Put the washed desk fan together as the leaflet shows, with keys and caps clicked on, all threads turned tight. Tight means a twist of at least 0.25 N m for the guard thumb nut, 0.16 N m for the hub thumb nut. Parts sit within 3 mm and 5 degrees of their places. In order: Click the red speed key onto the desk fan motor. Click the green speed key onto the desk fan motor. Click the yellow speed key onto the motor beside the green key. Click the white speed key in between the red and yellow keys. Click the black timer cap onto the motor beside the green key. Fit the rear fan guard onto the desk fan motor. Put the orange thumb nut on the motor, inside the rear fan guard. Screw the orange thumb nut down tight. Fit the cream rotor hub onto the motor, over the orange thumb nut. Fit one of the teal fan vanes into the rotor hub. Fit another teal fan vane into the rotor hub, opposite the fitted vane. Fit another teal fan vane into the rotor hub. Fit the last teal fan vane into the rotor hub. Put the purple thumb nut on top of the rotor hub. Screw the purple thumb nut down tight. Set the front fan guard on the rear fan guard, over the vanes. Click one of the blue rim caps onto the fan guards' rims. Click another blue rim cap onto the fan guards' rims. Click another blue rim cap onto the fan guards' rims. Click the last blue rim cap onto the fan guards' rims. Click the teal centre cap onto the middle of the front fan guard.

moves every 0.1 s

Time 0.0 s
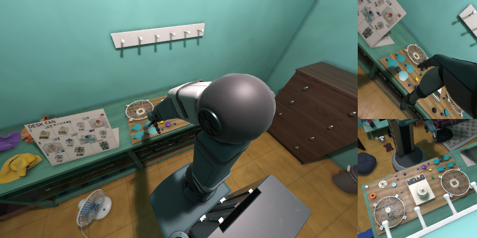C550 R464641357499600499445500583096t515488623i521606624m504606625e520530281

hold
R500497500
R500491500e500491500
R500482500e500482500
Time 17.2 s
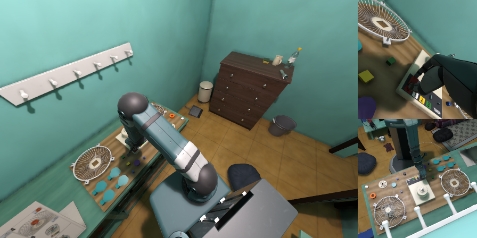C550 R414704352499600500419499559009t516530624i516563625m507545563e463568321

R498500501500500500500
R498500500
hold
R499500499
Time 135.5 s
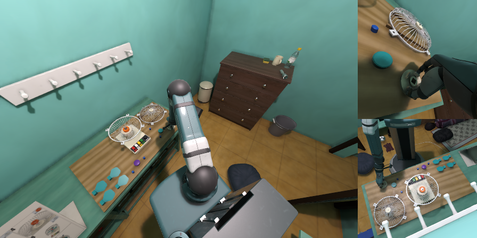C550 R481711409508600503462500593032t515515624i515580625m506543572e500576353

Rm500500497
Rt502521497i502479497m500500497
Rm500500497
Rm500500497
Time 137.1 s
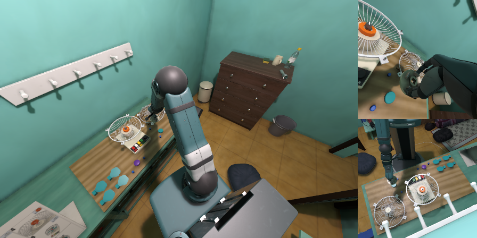C550 R449671399506600505441500581031t515516624i515580626m506544563e494550328

R435487480500487501500
R435492480500488501500
R434498480500488501500
R434502479500488500500
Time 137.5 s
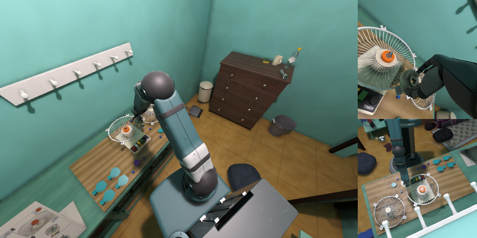C550 R423669391505600506427500569031t515516624i515580626m506544563e485552324

R435506479500489500500
R439509481500490501500
R450512484500492501500
R465513488500495500500
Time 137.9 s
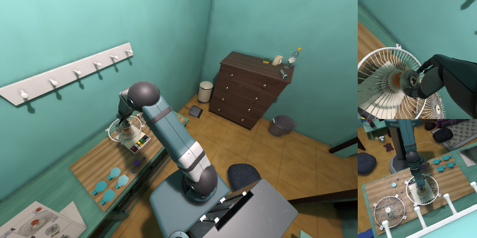C550 R400673384505600506419500559031t515516624i515580626m506544563e473559323

R481508493500497501500
R493503497
hold
hold
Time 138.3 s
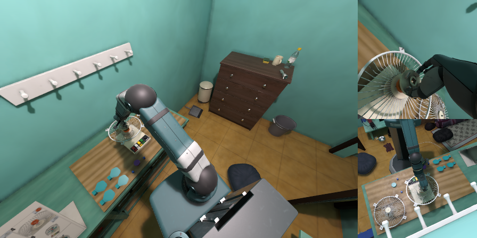C550 R397674383504600507418499557031t515516624i515580626m506544563e470562323

R500506500499501501500
R500511500499502501500
R501513500499502501500
R501510500
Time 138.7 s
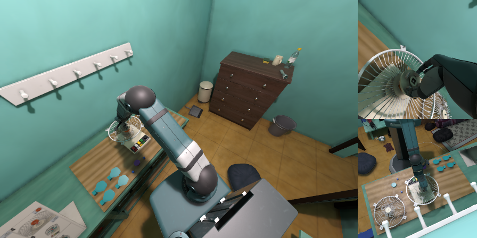C550 R397678382503600505419499559031t515516624i515580626m506544563e469564324

R500505500t502521496m500501500
hold
R500500500
hold
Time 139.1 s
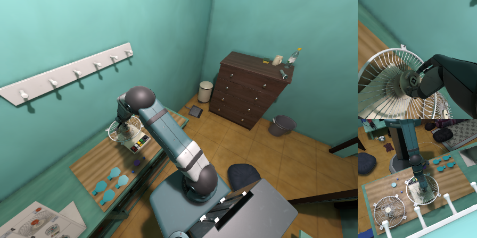C550 R397679383503600505419499559032t515516624i515580626m506545563e469565325

R500501500
R500504500
R500507500t502516498i501485498
R500506500t500505500i500495500
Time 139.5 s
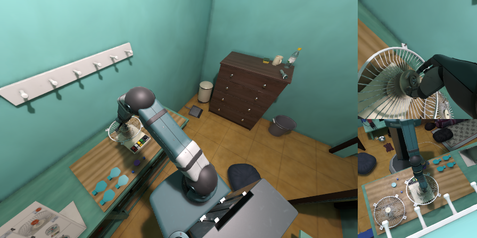C550 R397681383503600505419499559032t515516624i515580626m506545563e468566325

Rt500499500i500501500
Rt500497500i500503500
Rt500495500i500505500
Rt500493500i500506500m500499505
Rt500495500i500503500m500498507
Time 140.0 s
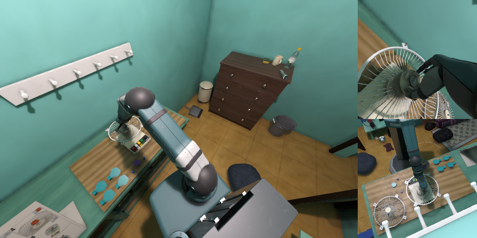C550 R397681383503600505419499559040t515510625i515585626m506545564e468566325

Rt500498500m500498507
R500498500i500499500m500500506
R500492500m500500505
R500484499t500505500i500495500
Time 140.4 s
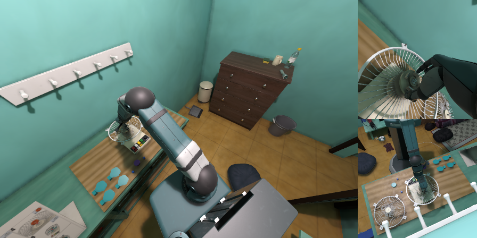C550 R397680383503600505419499559042t515508625i515586626m506544572e469565325

R500478493498503502500t500511500i500489500
R500477484496507505500i500489500
R498483468492512510500t500500499i500499500
R497492454489515513500t501507499i501492499m500500499
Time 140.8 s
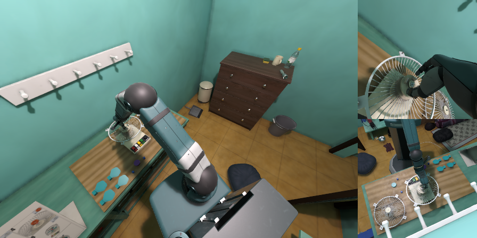C550 R397672378498600501424497564027t515517625i515576626m506543574e472558320

R496503446486517515500t500502500i500497500m500500501
R495510443485517515500
R494515442487512513500t500503500i500496500m500501500
R494518441490505509500t500501500i499500500
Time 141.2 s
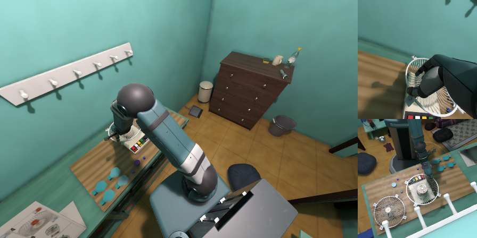C550 R394674352473595483443498582023t515520624i515573626m506543574e471554312

R493520442495497504500i500501500
R492522442498491501500m500500501
R492524443500489500500i500501500
R493526444500489500500
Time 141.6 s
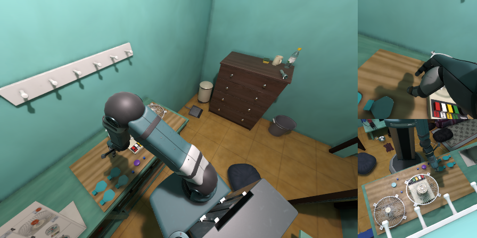C550 R392683328471593477435499576023t515521624i515573626m506544574e464557305

R493529446499489500500
R493531451499490500500
R495529463500493500500
R497524476500495500500
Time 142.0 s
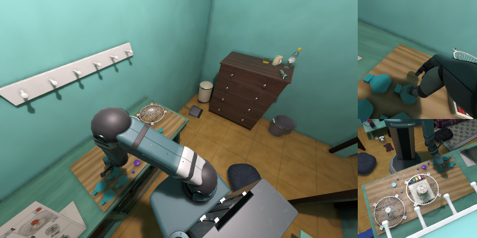C550 R390696309475593473426500567023t515520624i515573626m506544575e455565299

R499514488
hold
hold
hold
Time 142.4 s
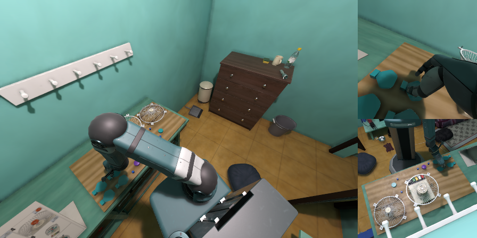C550 R390699306476593472424500565023t515520624i515573626m506544575e452568298

R496510496500499500500
R492520491
R491525489499498500500
R492523490
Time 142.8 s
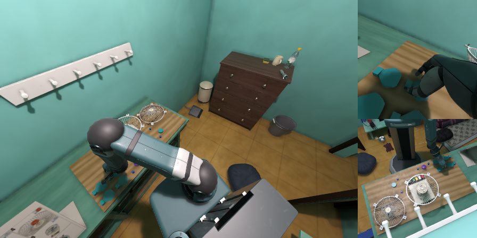C550 R387706303476593471423500564023t515520624i515573626m506544575e448574297

R495519494500499501500
R498515497
R499509499
hold
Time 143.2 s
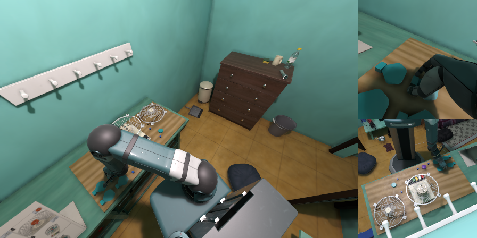C550 R386712301476593471422500563023t515520624i515573626m506544575e445580296

R500499500500500500500
R500499500t500505500i500494500
hold
Ri500494500
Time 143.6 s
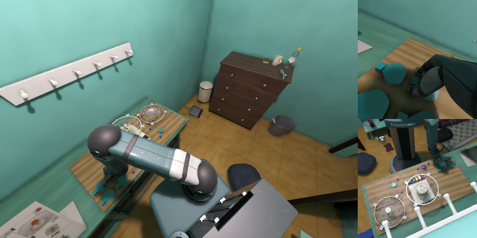C550 R385713301476592470422500563018t516524624i515570626m506544575e445580296

Rt500504500i500494500
Rt500504500i500494500
Rt499504500i500494500
Rt499500500i500497499
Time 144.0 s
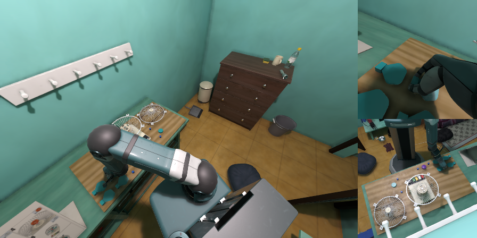C550 R385713301476592471422500563013t515527625i515565626m506544575e445580296

Rt500503499i501494498m500500498
Rm500500497
R501496500t501504499
R501492500m500500497
R501489500i500495499m500500497
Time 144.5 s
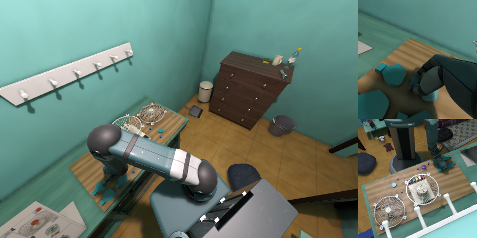C550 R385711301476592471422500563012t515527624i516564626m506544572e446579296

R501490499m500500497
R500494499
hold
hold
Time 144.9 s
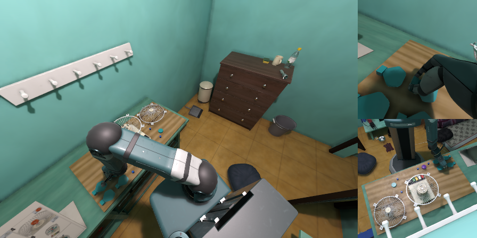C550 R385708301476592470422500563013t516527624i515564626m506544569e447576296

hold
R490495509500501500500
R478491518500502500500
R465492528500503500500
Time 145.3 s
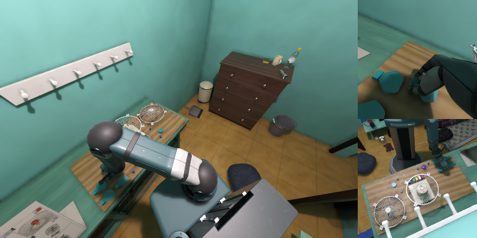C550 R383707303476593471423500564013t516527624i515564626m506544569e447576297

R457498535500504500500
R454502538500504500500
R456506538500504500500
R466508530500503501500
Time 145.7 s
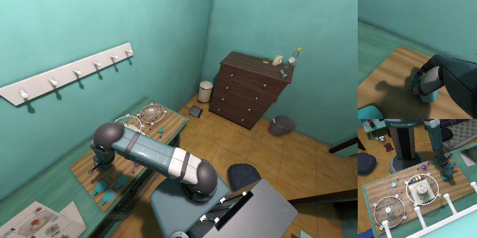C550 R362707319475593472427501568013t516527624i515564626m506544569e444585302

R477511522500502501500
R488512512
R496512504501499500500
R499507501505493496500
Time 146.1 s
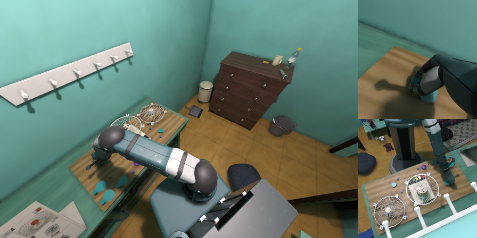C550 R356712324474593473428500569013t516527624i515564626m506544569e442594305

R499502500510486492500
R498499498514479490500
R498499497517475490500
R498500497518473491500t499504499m500500499
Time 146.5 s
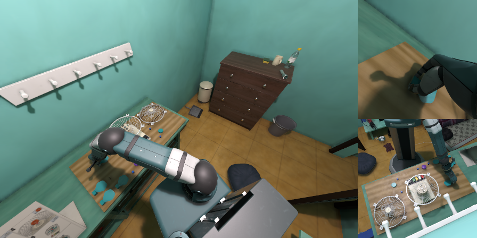C550 R356713324492599487412499547013t516526624i515564626m506544569e442594304

R498500497518473492500
R499500496518473494500
R500500496519473496500
R501500496520473499500
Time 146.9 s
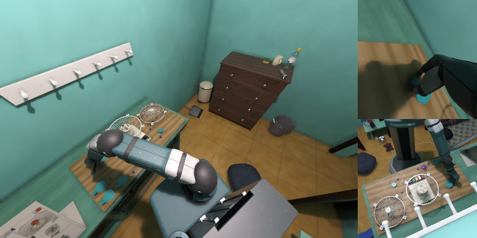C550 R356713324501599513400500510013t516526624i515564626m506544568e441595302

R501501496521474500500
R502502496522475502500
R503502496522477504500
R503502497520480505500
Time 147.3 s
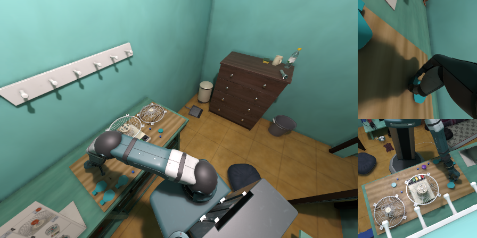C550 R356713323490592538403499477013t515526624i515564626m506544568e441594300

R503502498517485505500t500503499i501497499
R502501499510491503500t500501500i500499500
Rt500499500i500501500
R500500500t500496500i500503500
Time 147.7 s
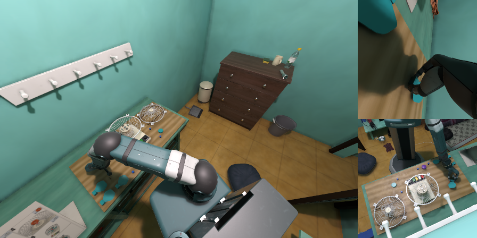C550 R356713323477582553409500459013t515526624i515565626m506544568e441594299

Rt500495500i500505500
Rt500493500i500509500m500500502
R500500500t500497500i500507500
Rm500501503
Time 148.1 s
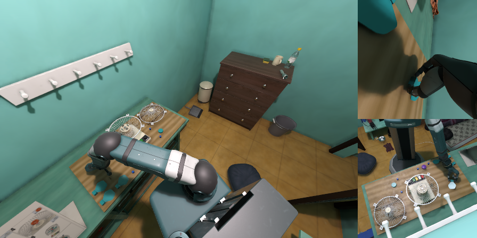C550 R356713323477582552409500459023t515520624i515573626m506544569e441594299

Ri500501500m500500504
Rm500499504
R500498500
R500492500
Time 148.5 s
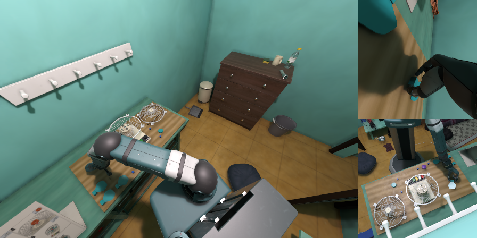C550 R356713323477582552409500459023t515520624i515574626m506543574e441594299

R500486500498502501500t500494500i500505499
R500485501491509502500t500482500i500517499
R500488503484515504500t500471500i500528499
R501492505478522505500
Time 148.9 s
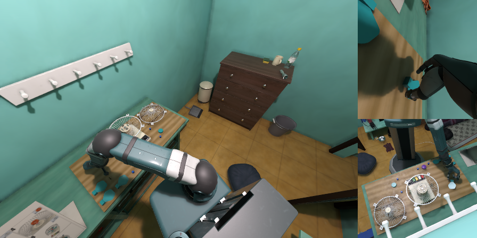C550 R356708323480587545405493471047t515505625i515589626m506543574e442589299

R503493507474526507500
R504494508473528508500
R504496508473528508500
R504497508472528508500
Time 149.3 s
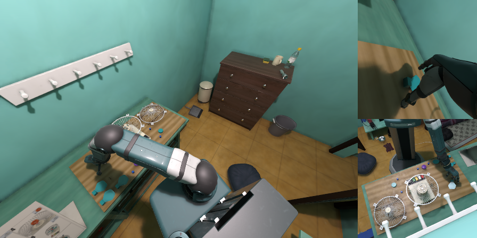C550 R357706325483597516403480514067t515491624i515602625m506543574e443587302

R505498508472528508500
R506499508473528508500
R506500508473528509500
R507501509473528509500
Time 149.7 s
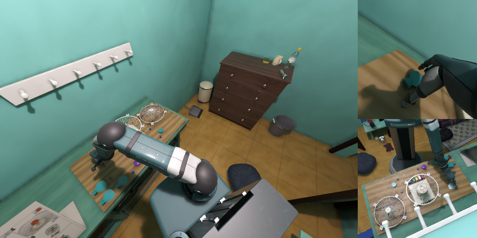C550 R359705327471595486420485558067t515491624i515602625m506543574e445587305

R508502509475526509500
R507502507479521507500
R505501506485516505500
R503501504492509503500
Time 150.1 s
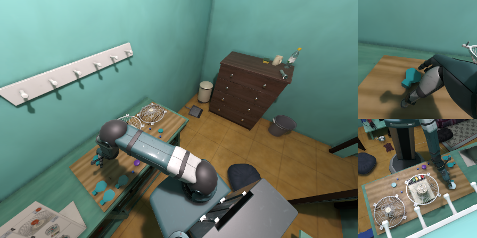C550 R361705329456585470442498581067t515491624i515602625m506543574e445587307

hold
hold
hold
R490504505500499496500
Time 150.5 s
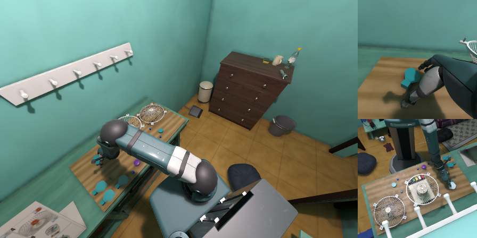C550 R361706329453583469446501584067t515491624i515602625m506543574e445587308

R481508508499499493500
R480510508499499494500
R485510506499499496500
R491511503
